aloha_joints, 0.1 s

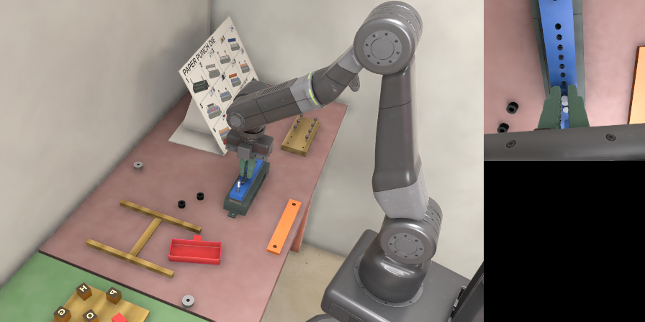R joints -9 28 98 0 54 -94, 485 4 87, 0 0 -100, -97 -23 0, 8. Torso joints 383. Base. Camera 18 801 908, 40 -65 -65, -82 -57 7
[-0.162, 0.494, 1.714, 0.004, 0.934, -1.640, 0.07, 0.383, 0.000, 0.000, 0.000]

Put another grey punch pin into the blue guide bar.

[-0.163, 0.504, 1.722, 0.004, 0.916, -1.639, 0.00, 0.383, 0.000, 0.000, 0.000]
